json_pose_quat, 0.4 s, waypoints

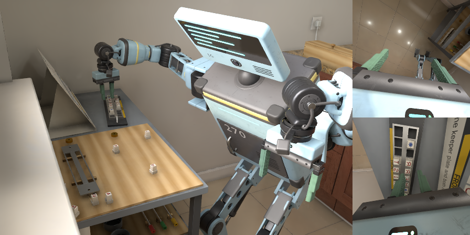R 267 -670 82, -1 3 -100, 99 -13 -2, 31. L 421 323 229, 0 0 -100, 0 -100 0, 110. Base. Camera 1056 626 697, -62 -65 -43, -74 68 3
{"right": {"position": [0.267, -0.670, 0.082], "rotation": [0.016, -0.753, -0.658, -0.006], "gripper": 0.031}, "left": {"position": [0.421, 0.323, 0.229], "rotation": [0.000, -1.000, -0.001, 0.000], "gripper": 0.110}, "base": [0.000, 0.000, 0.000]}

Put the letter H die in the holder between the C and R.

{"right": {"position": [0.339, -0.576, 0.081], "rotation": [0.023, -0.586, -0.810, 0.016]}}
